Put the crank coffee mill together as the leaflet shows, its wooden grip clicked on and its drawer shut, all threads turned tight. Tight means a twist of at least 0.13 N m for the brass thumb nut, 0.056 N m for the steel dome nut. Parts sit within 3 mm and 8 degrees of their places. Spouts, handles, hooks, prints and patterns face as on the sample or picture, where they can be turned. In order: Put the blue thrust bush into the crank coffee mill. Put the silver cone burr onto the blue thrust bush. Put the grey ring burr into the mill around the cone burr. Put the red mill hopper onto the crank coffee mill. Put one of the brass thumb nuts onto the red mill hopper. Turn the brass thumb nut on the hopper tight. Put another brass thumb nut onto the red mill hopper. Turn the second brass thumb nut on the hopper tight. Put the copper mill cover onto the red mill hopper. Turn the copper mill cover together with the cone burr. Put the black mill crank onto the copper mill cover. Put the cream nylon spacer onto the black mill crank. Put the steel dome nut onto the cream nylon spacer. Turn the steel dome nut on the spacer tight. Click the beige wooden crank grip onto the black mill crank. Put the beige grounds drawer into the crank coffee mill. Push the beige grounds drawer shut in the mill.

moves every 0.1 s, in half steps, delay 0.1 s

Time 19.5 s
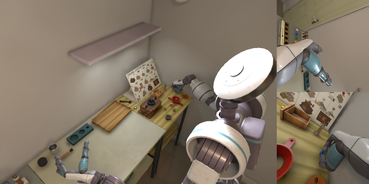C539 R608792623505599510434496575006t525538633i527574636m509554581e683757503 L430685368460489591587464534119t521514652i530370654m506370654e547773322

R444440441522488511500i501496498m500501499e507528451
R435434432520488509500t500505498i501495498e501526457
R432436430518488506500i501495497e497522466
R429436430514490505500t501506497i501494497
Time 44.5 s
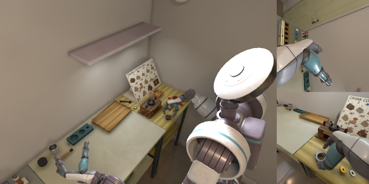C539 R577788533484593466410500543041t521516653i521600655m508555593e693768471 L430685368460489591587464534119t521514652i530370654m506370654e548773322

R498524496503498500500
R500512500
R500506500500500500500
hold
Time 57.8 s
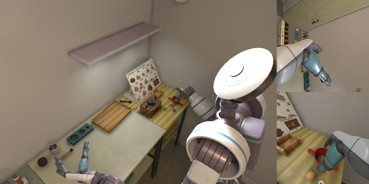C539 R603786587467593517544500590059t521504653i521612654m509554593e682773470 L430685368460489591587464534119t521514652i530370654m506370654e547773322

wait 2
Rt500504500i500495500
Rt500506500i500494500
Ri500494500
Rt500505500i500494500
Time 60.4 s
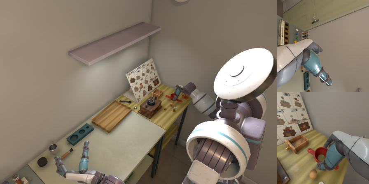C539 R594776589464593508519499598045t521513653i521601655m509555579e687766484 L430685368460489591587464534119t521514652i530370654m506370654e547773322

R433438504499460502500
R431438500500460500500
R429436496500460500500
R428436491499458502500
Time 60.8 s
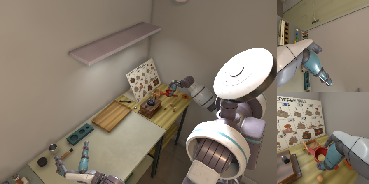C539 R582766589464593498494500600045t521513653i521601655m509555579e686761495 L430685368460489591587464534119t521514652i530370654m506370654e547773322

R429438486499460502500
R431438480500460503500
R432440474500460503500
R436442469499460502500
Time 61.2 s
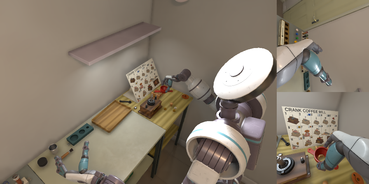C539 R566752585467593487463500593045t521513653i521601655m509555579e680752511 L430685368460489591587464534119t521514652i530370654m506370654e547773322

R437444465499460502500
R440448460499460502500t502513499m500501499
R444454455499458502500
R447460450499458502500
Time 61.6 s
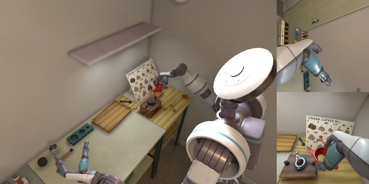C539 R555743579471593479441500581045t521513653i521601655m509555579e674748519 L430685368460489591587464534119t521514652i530370654m506370654e547773322

R449464447499460502500
R453474445499462502500
R458484446499460502500
R464496450499464502500
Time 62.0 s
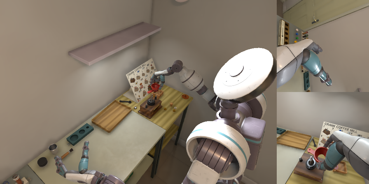C539 R544736567479593471419500559045t521513653i521601655m509556578e665743526 L430685368460489591587464534119t521514652i530370654m506370654e547773322

R473504459497470500500
R482508470497478500500
R488506482499486502500
R495502489500492500500
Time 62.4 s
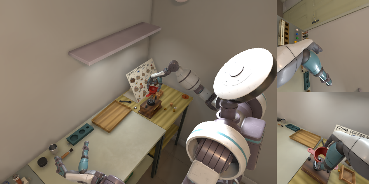C539 R539737559485593467409500542045t521513653i521601655m509556578e661743527 L430685368460489591587464534119t521514652i530370654m506370654e547773322

hold
R500498500
R500500500499500502500
R500498500
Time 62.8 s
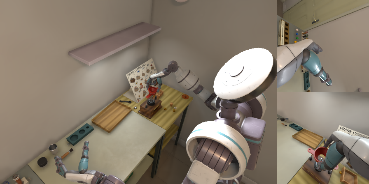C539 R539737558486593467408500539045t521513653i521601655m509556578e661743527 L430685368460489591587464534119t521514652i530370654m506370654e547773322

hold
hold
R499504502498500499500
R498512503
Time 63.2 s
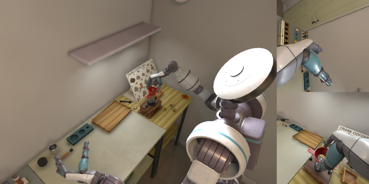C539 R539737558485593466408500539045t521513653i521601655m509556578e661743527 L430685368460489591587464534119t521514652i530370654m506370654e547773322

R499524504497502500500
R500532503
R502542501
R500546500
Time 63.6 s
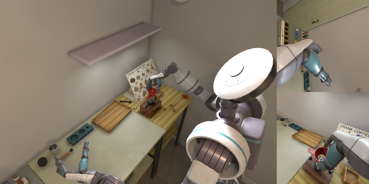C539 R538742559485592465408501540045t521513653i521601655m509556578e662745525 L430685368460489591587464534119t521514652i530370654m506370654e547773322

R500550500
R500544500
R501534498
R500520500
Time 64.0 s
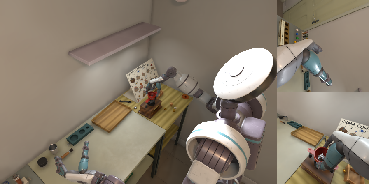C539 R538752559485592465408501540045t521513653i521601655m509556578e664748522 L430685368460489591587464534119t521514652i530370654m506370654e547773322

R500508500
hold
hold
hold
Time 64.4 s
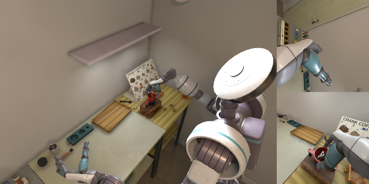C539 R538755559485592465408501540045t521513653i521601655m509556578e664749521 L430685368460489591587464534119t521514652i530370654m506370654e547773322

R500500500
R500504500
R500506500
R500508500
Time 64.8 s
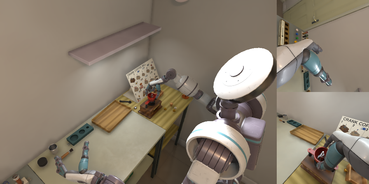C539 R538756559485592465408501540045t521513653i521601655m509556578e664749521 L430685368460489591587464534119t521514652i530370654m506370654e547773322

R500508500
R500510500
R500508500
R500508500
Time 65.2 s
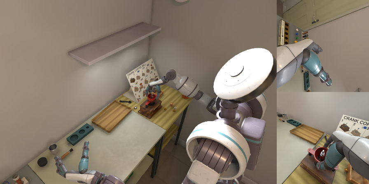C539 R538758559485592465408501540045t522513653i521601655m509556578e665749520 L430685368460489591587464534119t521514652i530370654m506370654e547773322

R500508500
R500508500
R500506500
hold
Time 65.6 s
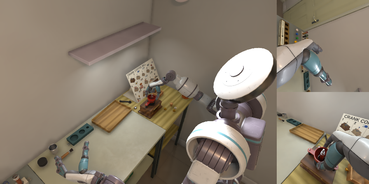C539 R538760559485592465408501540045t522513653i521601655m509556578e665750519 L430685368460489591587464534119t521514652i530370654m506370654e547773322

hold
R500498500
hold
hold
hold
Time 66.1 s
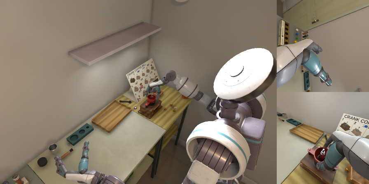C539 R538760559485592465408501540045t522513653i521601655m509556578e665750519 L430685368460489591587464534119t521514652i530370654m506370654e547773322

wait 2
R498500499t501507500i501493500
Rt500501500i500499500
Rt500499500i500501500
hold
Rt500499500i500501500
Ri500501500
Rt500496500i500505500
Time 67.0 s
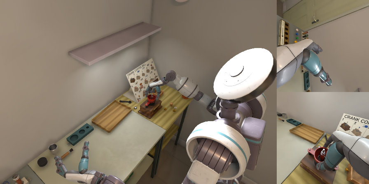C539 R538760559485592465408501540049t521510653i521603655m509556578e665750519 L430685368460489591587464534119t521514652i530370654m506370654e547773322

Rt500492500i500508500m500499506
Rt500492500i500509500m500497509
Rt500496500m500499510
Rm500500508
Rt500501500m500501506
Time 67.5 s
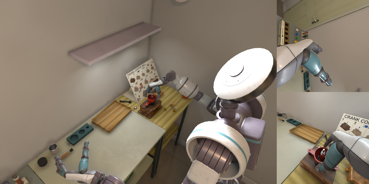C539 R538760559485592465408501540060t521503653i521612655m509554588e665750519 L430685368460489591587464534119t521514652i530370654m506370654e547773322

R500498500
R500492500
R500478500m500500501
R500462500
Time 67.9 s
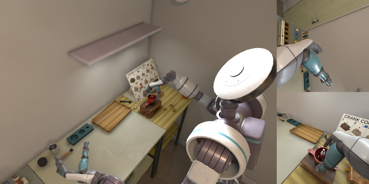C539 R538759558485592465408501540060t521504653i521612655m509555592e665750519 L430685368460489591587464534119t521514652i530370654m506370654e547773322

R500452500
R500450500
R500454500 L500500500
R500466500
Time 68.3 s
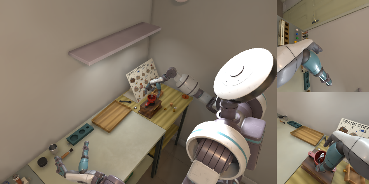C539 R538749558485592465408501540059t521504653i521612655m509554593e663746523 L430685368460489591587464534119t521514652i530370654m506370654e547773322

R500482500
hold
hold
hold
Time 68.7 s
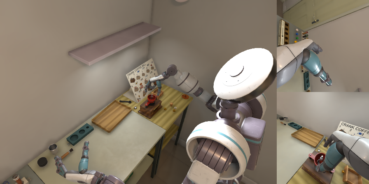C539 R538746558485592465408501540059t521504653i521612655m509554593e663745524 L430685368460489591587464534119t521514652i530370654m506370654e547773322

hold
hold
R502500501
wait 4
Rt500496501i503505501m499501511
Rt500490500i507509501m498515539
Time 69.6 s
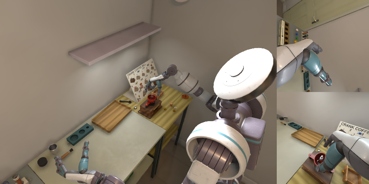C539 R538746559485592465408501540060t521504653i521612655m509554593e663745524 L430685368460489591587464534119t521514652i530370654m506370654e547773322

Rt500486499i507515499m499541556
Rt500487498i508510499m501565547
Ri507508498m502560524
Rm502538505
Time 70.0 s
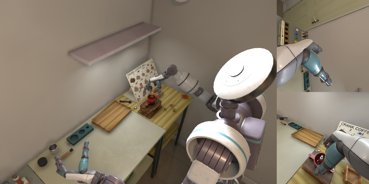C539 R538746559485592465408501540107t521489652i530628654m508603653e663745524 L430685368460489591587464534119t521514652i530370654m506370654e547773322

Rm501517500
hold
Ri500503499
hold
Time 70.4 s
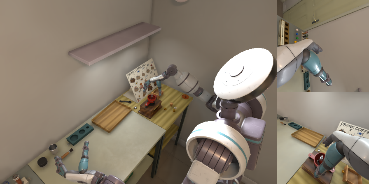C539 R538746559485592465408501540119t521486652i534627655m509630654e663745524 L430685368460489591587464534119t521514652i530370654m506370654e547773322

hold
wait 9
R502500501503500500500t500505501i500499500m500499500
R506500502506502502500t500509501i500496500m500496500
R518504503513506502500t500512501i500493500m500492500
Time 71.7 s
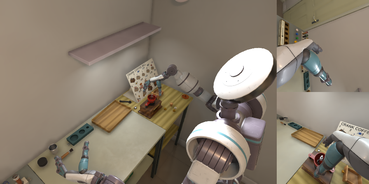C539 R539746559485593466408500540118t521489652i533626655m509629654e664745524 L430685368460489591587464534119t521514652i530370654m506370654e547773322

R532510503518510503500t500512501i500493499m500490500
R557518506525516503500t500511500i500494498m500489500
R580528508528518502500t500511500i500494499m500489500
R597536505527520500500t500511500i500493500m500489500e608514437
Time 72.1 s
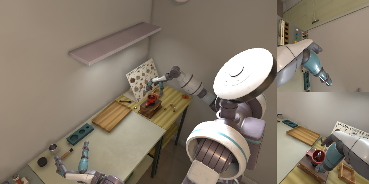C539 R547749561481596481412492547093t521504653i533616655m509617654e679747518 L430685368460489591587464534119t521514652i530370654m506370654e547773322

R602544501523520499500t500511500i501491500m500489500e604516426
R601550496518520496500t500512500i501489500m500489500e598514425
R597558491511520491500t500510500i500489500m500489500e586510426
R592560484506520487500t500509500i500489500m500489500e571508430
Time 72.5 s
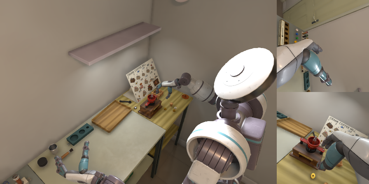C539 R568758561481598499420485557067t521517653i534605655m509604654e699750503 L430685368460489591587464534119t521514652i530370654m506370654e548773322

R587564481503520485500t500508500i500489500m500488500e562506433
R581574476501518481500t500508500i500489500m500488500e551506438
R571576476498516482500t500508500i500488500m500490500e537508445
R554572479497512483500t500501500i500498500m500499500
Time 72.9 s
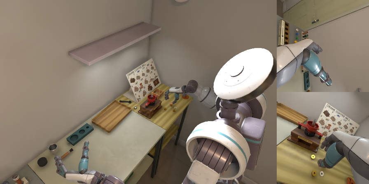C539 R585771557491600503427492568043t521527653i534591655m509589654e710751489 L430684368460489591587464534119t521514652i530370654m506370654e547773322

R537564482496510485500t500498500i500499500m500499500
R523544489498506489500t500501500i500498500m500498500
R512528494497504493500t500501500i500498500m500499500
R505514496t501507499i500497499m500498499
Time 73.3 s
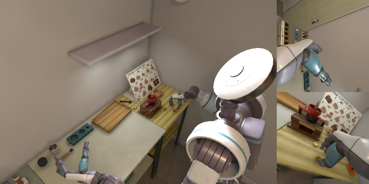C539 R593783554500600501431499572038t521528653i534587655m509586654e712752484 L430685368460489591587464534119t521514652i530370654m506370654e547773322

Rt500502500i500498500m500499500
Rt500503500m500498500
Rt500499500i500500501m500500501
Ri500499500m500499500
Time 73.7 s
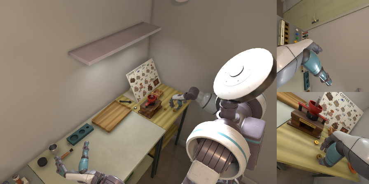C539 R593784554501600500431500572033t522531653i534584655m509585654e712753484 L430685368460489591587464534119t521514652i530370654m506370654e547773322

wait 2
R500506500
R499516502
R499530502
R499538502
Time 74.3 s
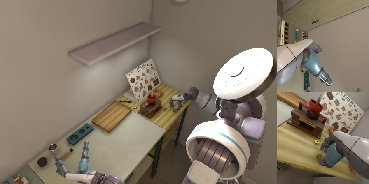C539 R593787554501600500431500572033t522531653i534584655m509584654e712753483 L430685368460489591587464534119t521514652i530370654m506370654e547773322

R500534500500502500500
R500524500
R500512500
hold
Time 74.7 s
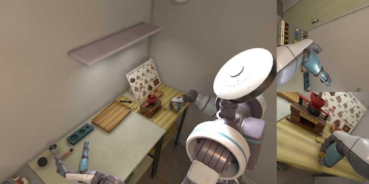C539 R593792554501600500432500573033t522531653i534584655m509584654e711755481 L430685368460489591587464534119t521514652i530370654m506370654e547773322

hold
Rt500501500i500498500m500499500
Rt500504500i500495500m500495500
hold
Rt500504500i500495500m500495500
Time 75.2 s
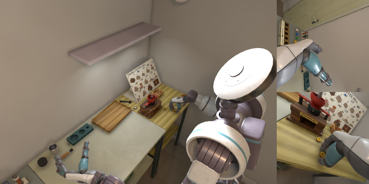C539 R593792554501600500432500573027t522534653i534580655m509581654e711755481 L430685368460489591587464534119t521514652i530370654m506370654e547773322

Rt500503500i500495500m500495500
Rt500503500i500495500m500495500
Rt500503500i500495500m500495500
Rt500504500i500495500m500495500
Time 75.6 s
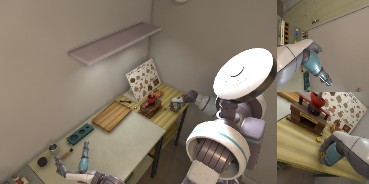C539 R593792554501600500432500573019t522536653i534575655m509575655e711755481 L430685368460489591587464534119t521514652i530370654m506370654e547773322

Rt499500500i500499500m501500500
Rt500504499i499498499m500499499
Rt500508498i499497498m500498498
Rt501510497i499496498m499496498
